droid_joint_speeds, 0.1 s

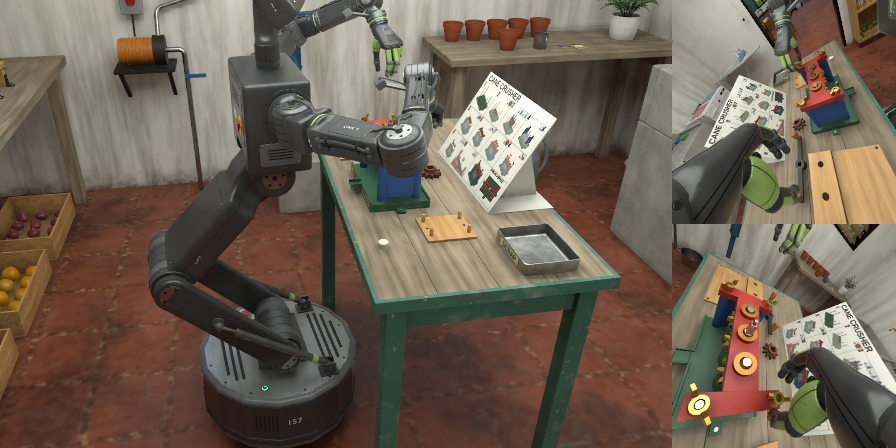R joints 99 63 -80 127 95 -67 13, 390 -154 993, 1 -4 -100, 60 80 -2, 44, tips 15 17 124, 24 76 125, 7 76 125, -10 40 66, -21 39 59. L joints 103 65 -77 96 121 -85 -36, 437 263 1060, -1 0 -100, -29 96 0, 45, tips 15 -17 124, 24 -77 125, 6 -77 125, -10 -40 66, -21 -39 59. Torso joints 339. Base. Camera -245 -1541 1615, 24 83 -50, 96 -28 0

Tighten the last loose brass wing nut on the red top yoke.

[0.03, -0.23, 0.00, 0.18, -0.18, 0.01, 0.44, 0.54, 0.000, 0.000, 0.000, 0.000, 0.000, 0.000, 0.000, 0.000, 0.000, 0.000, 0.000, 0.000, 0.000, 0.000, 0.000, 0.00, 0.00, 0.00, 0.00, 0.00, 0.00, -0.01, 0.53, 0.000, 0.000, 0.000, 0.000, 0.000, 0.000, 0.000, 0.000, 0.000, 0.000, 0.000, 0.000, 0.000, 0.000, 0.000, 0.000, 0.000, 0.000, 0.00]
